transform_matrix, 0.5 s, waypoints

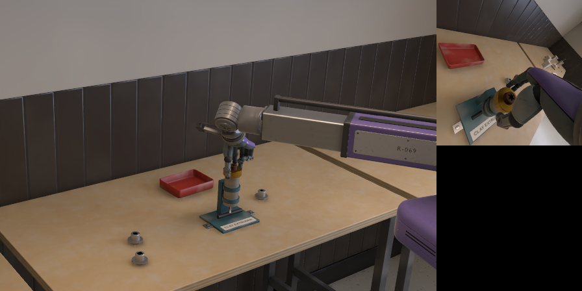R 604 423 167, 0 1 -100, 70 -72 -1, 60, tips 15 10 122, 24 85 123, 6 85 123, -9 32 78, -19 32 70. Base. Camera -1075 1249 986, 84 -39 -37, -40 -92 5
matrix: 0.716 0.698 0.005 0.604 0.698 -0.716 0.012 0.423 0.012 -0.005 -1.000 0.167; gripper: 0.060; thumb: 0.015 0.010 0.122; index: 0.024 0.085 0.123; middle: 0.006 0.085 0.123; ring: -0.009 0.032 0.078; little: -0.019 0.032 0.070
base: 0.000 0.000 0.000

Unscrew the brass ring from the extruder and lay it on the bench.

matrix: 0.998 0.065 0.001 0.604 0.065 -0.998 0.001 0.424 0.001 -0.001 -1.000 0.168; gripper: 0.044; thumb: 0.015 0.017 0.122; index: 0.024 0.077 0.123; middle: 0.006 0.077 0.123; little: -0.018 0.033 0.071
